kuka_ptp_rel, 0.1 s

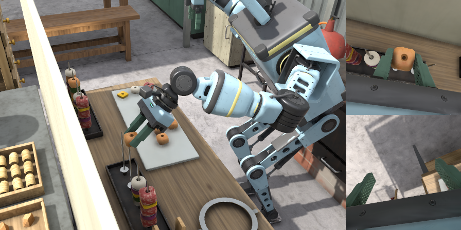R joints 152 53 -75 122 -55 110 -102, 364 -231 236, 0 0 -100, 0 100 0, 110. L joints 138 57 -84 72 -109 68 29, 718 497 213, 69 15 -71, 22 -97 1, 36. Torso joints 279. Base. Camera 770 1260 848, -17 -79 -59, -98 20 2

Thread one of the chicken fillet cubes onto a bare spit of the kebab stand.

L: PTP_REL {A1 -0.47, A2 -0.17, A3 -0.05, A4 -0.35, A5 -0.10, A6 -0.54, A7 -0.03}
L: GRIP(34.6)
